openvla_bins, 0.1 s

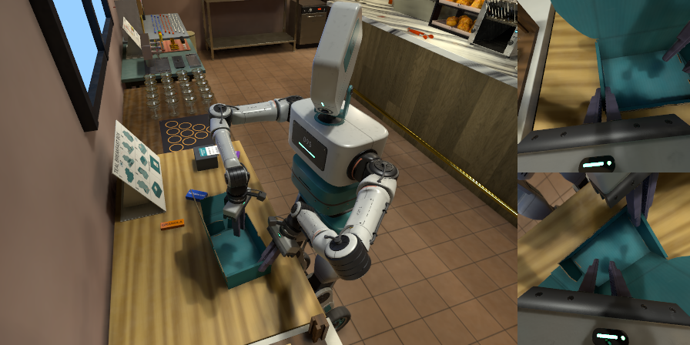R -73 212 1135, -1 77 64, -39 59 -71, 25. L 9 332 1087, -52 78 35, -40 -58 71, 9. Base. Camera 1008, 0 -77 -64

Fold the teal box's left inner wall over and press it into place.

132 133 122 128 117 119 40 128 128 128 128 128 128 17 128 128 128
